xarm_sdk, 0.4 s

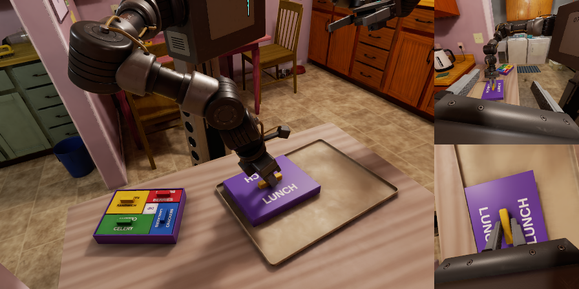R 512 -277 49, 11 37 -92, 96 -28 0, 20. L 492 82 349, -29 -95 -12, -90 32 -29, 110. Camera 833 -685 562, -63 49 -60, 67 73 -12
right.set_servo_cartesian([512.0, -277.5, 49.0, 179.8, -23.0, 73.9])
right.set_gripper_position(153)
left.set_servo_cartesian([492.3, 82.1, 348.5, -113.0, -71.5, -175.4])
left.set_gripper_position(850)

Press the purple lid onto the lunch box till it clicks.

right.set_servo_cartesian([511.9, -277.4, 54.9, 179.8, -22.9, 73.9])
right.set_gripper_position(1)
left.set_servo_cartesian([492.1, 82.1, 348.6, -113.0, -71.5, -175.4])
